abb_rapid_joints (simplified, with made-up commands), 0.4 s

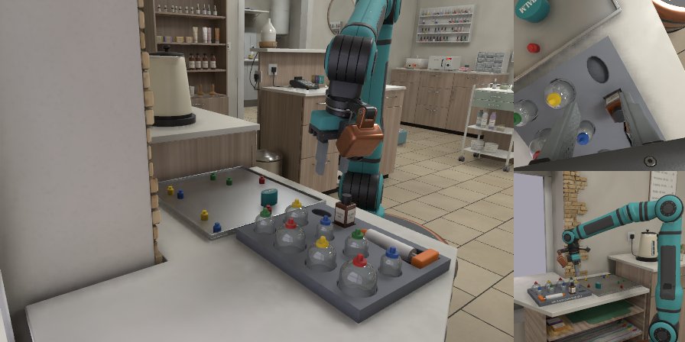R joints -46 -3 114 -6 76 -38, 440 358 860, -1 -16 -99, -100 8 0, 45. Camera 903 1016 1096, -38 -87 -30, -92 40 2
MoveAbsJ [-45.8,-2.7,113.6,-6.0,76.0,-37.7], v10, fine, tool0;
g_MoveTo 45.1;

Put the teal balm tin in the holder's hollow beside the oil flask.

MoveAbsJ [-39.0,-4.7,115.7,-3.4,74.5,-26.2], v150, fine, tool0;
